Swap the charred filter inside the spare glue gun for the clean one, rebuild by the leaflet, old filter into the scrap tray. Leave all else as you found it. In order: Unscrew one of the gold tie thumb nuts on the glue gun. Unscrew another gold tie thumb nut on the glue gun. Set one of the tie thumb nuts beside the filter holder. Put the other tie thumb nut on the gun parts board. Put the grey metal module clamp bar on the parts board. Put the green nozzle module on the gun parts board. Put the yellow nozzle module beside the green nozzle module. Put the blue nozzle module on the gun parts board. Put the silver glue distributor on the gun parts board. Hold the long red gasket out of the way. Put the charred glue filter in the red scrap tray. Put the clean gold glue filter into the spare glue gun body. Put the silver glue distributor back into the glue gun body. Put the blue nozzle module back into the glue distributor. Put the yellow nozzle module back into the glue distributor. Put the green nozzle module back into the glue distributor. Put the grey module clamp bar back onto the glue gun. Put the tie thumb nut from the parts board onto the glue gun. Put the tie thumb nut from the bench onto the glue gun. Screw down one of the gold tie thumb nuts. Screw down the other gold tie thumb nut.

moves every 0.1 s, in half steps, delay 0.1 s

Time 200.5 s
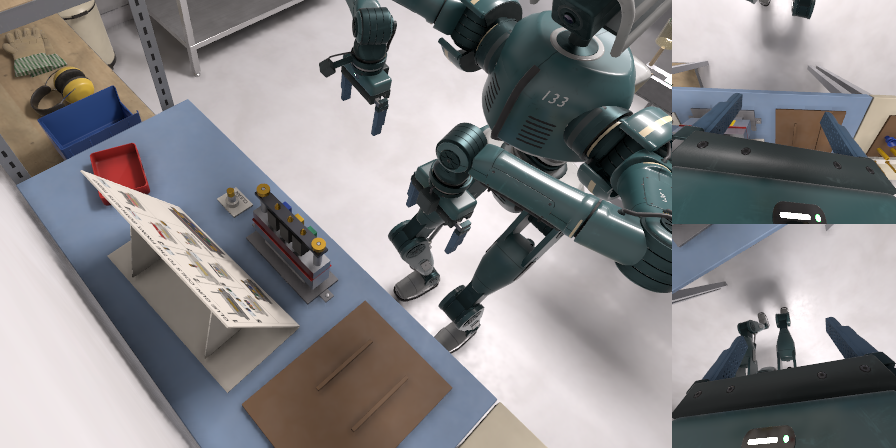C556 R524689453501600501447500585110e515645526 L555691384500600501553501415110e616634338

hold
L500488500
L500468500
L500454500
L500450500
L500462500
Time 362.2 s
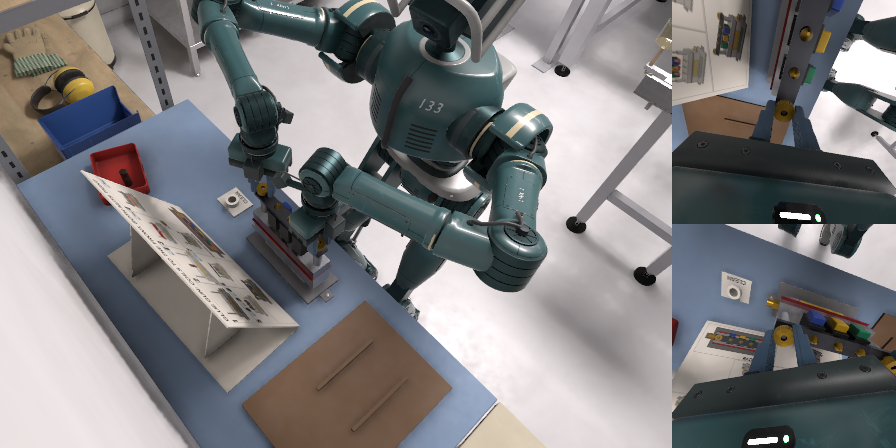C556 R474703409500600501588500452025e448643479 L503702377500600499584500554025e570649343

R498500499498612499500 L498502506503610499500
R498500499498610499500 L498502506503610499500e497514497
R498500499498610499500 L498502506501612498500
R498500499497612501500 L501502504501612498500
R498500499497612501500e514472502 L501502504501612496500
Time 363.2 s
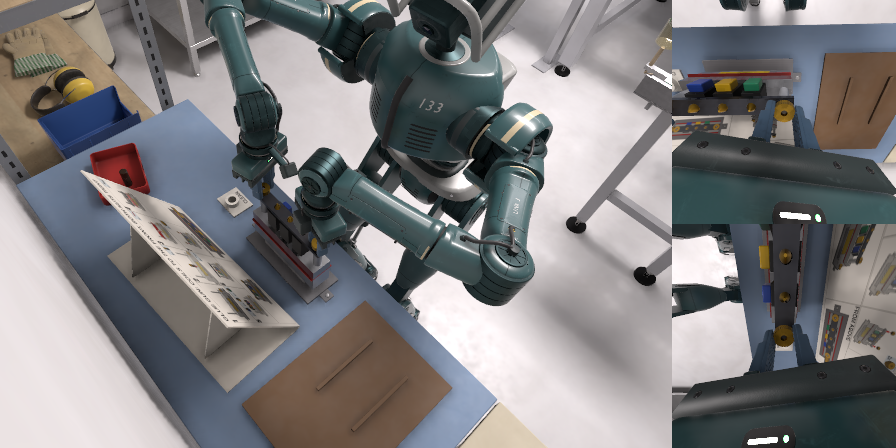C556 R474703409500600501445501416025e452634479 L503702377499600500548500412025e569656342

L500500500500500500500
hold
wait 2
R498500499499486502510 L501500503501486498510
R500500500499468502509 L501502503501470498509
R500500500500436500500 L499502502500438500500
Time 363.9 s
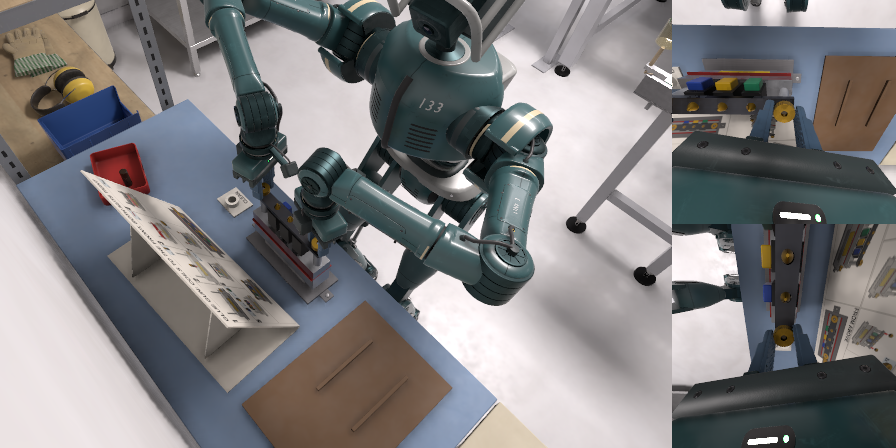C556 R474703409500600501454500411034e452635479 L503702377500600500556500417034e568656342

R499500502500406500500 L500500500500406500500
R500500500500392500500 L500500500500392500500
R500502500502388501500 L500500500499390502500e506484502
R500500500502388501500 L500500500499388502500
R500500500500390500500e494516500 L500500500500388500500
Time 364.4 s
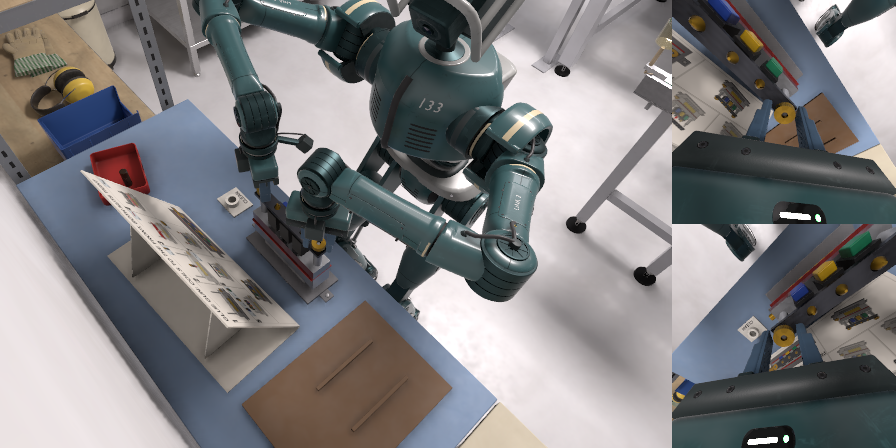C556 R474703409500600501548501412034e449641479 L503702378500600500600500500034e569652342

R500500500500390500500 L500498500500390500500e503480505
R500500500499390502500 L500500500499390502500
R500500500501390503500 L502500501497390501500
R500500500502388501500 L500500500500390500500
R500502500502388501500 L500500500500390500500e502478507
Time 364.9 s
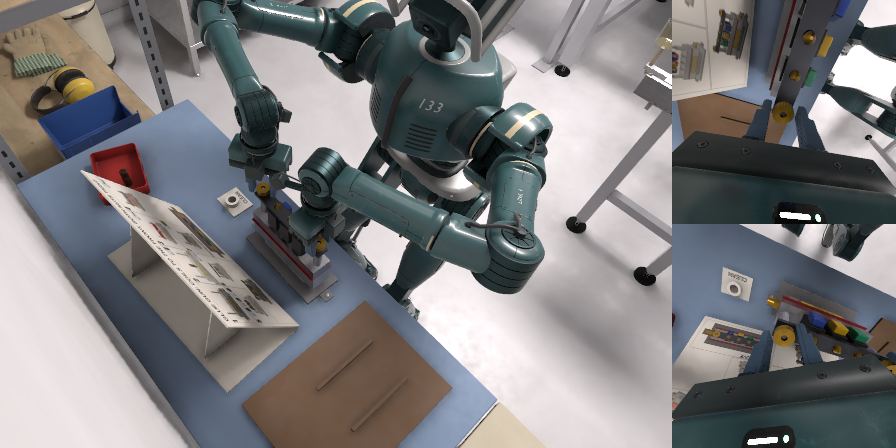C556 R474703409500600500600500498034e447646478 L503702378500600500550500587034e570648343

R500502500500390500500 L500500500500388500500
R502500501500390500500e496512499 L500500500499388502500
R500500500502390501500 L500500500499390502500
R500500500502390501500 L500498500500390500500
R500500500502390501500 L500500500500390500500
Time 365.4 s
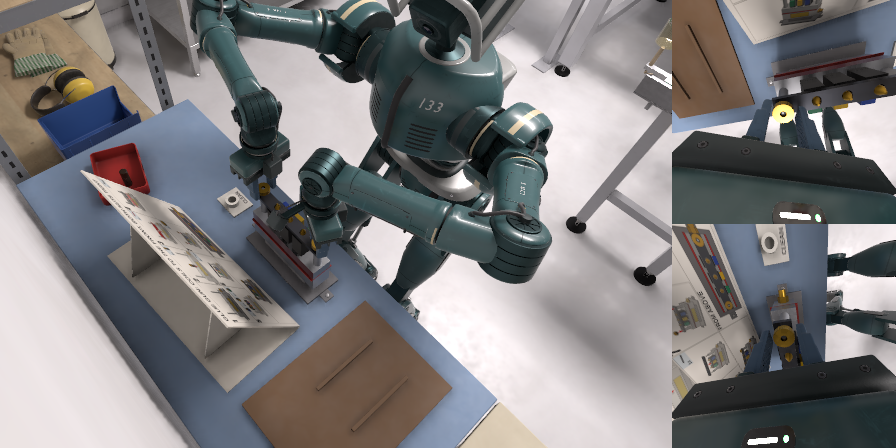C556 R474703409500600500552500585034e446651478 L503702378500600500450500587034e571643345

R500500500502390501500 L498500499498390499500e501474511
R502500501500388500500 L500500500500390500500
R500500500500388500500e498510499 L500500500499390502500
R500500500502390501500 L502500501500390500500
R500500500502390501500 L500500500500390500500
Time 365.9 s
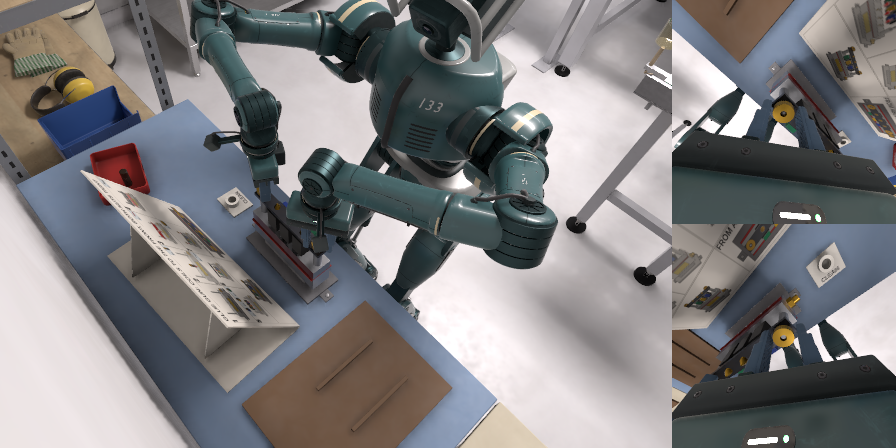C556 R474703409500600500462500592034e445654478 L503702378500600500401500511034e571638347

R500500500500398500486 L500500500500398500486e501472515
R500500500500448500500 L500500500
R500500500500506500500 L499498502500506500500
R500500500500560500500 L500498500500560500500
R500500500500594500500e504482501 L500500500500596500500
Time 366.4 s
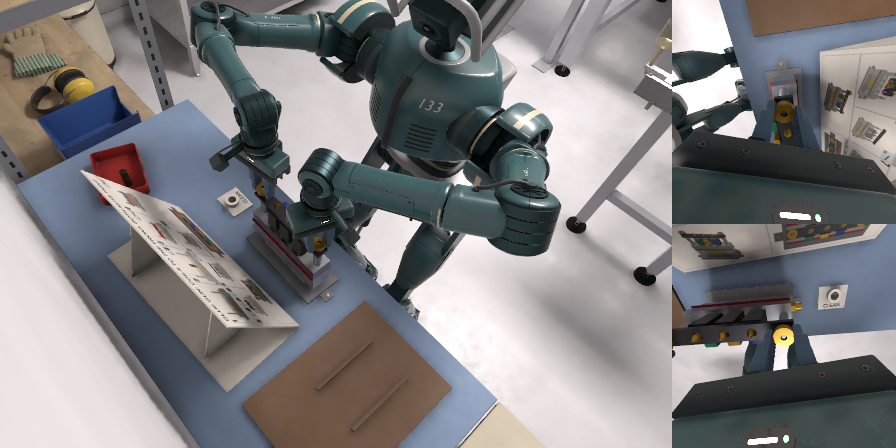C556 R474703409500600500426500567025e444656477 L503702378500600500405500467025e571634349

R500500500500608500500 L500500500500608500500
R500500500498612499500 L500500500500610500500
R500500500498612499500 L500500500501610498500
R500500500498610499500 L498500499501610498500
R500500500498610499500e503484503 L498500499500612500500
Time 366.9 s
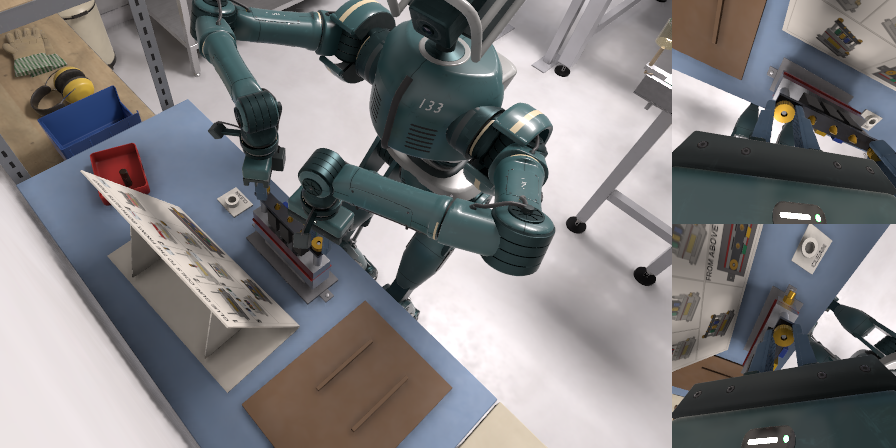C556 R474703409500600501529499596025e445652477 L503702377500600500429500571025e571642345

R500500500498610499500 L497500501500612500500
R500500500498610499500 L497500501500610500500e497514495
R499500502498612499500 L497500501500610500500
R499500502498612499500e504482506 L497500501501612498500
R499500502498610499500 L497500501501612498500
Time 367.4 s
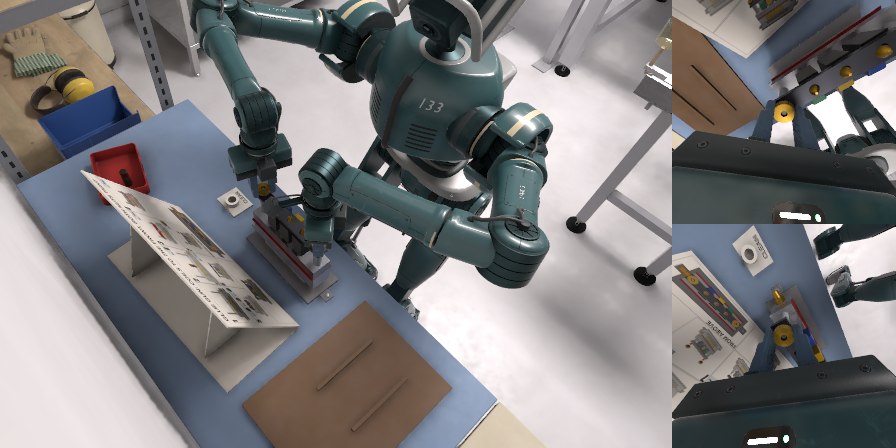C556 R474703409500600501594500533025e446649478 L503703377500600500516500599025e571646344

R499500502497610501500 L497500501502610501500
R499500502498612499500e508478502 L497500503502610501500
R499500502500610500500 L497500503501610498500
R499500502500610500500 L499500504501612498500e496510499
R499500502498612499500 L499500504503612499500
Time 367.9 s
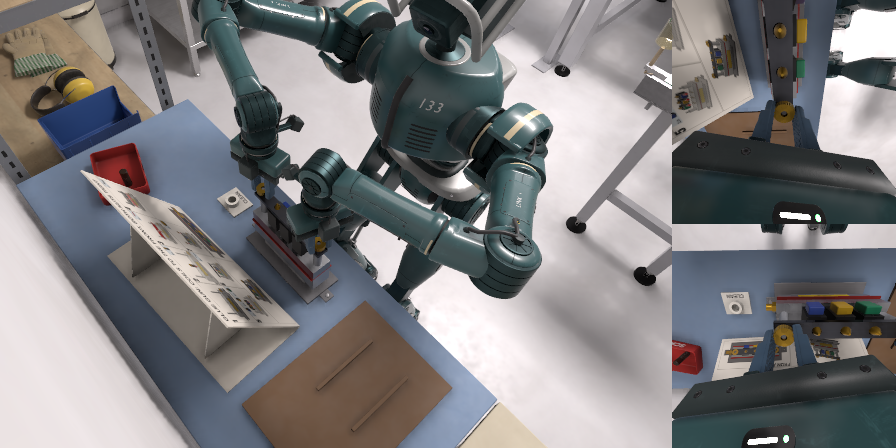C556 R474703409500600500576500435025e448643479 L503703377500600499593500536025e570651342

R500500500498612499500 L499500504503610499500
R500500500498610499500e510476501 L499500504503610499500
R500500500498610499500 L499500504501612498500
R500500500498610499500 L499500504501612498500
R500500500498604499500 L501500504501604498500
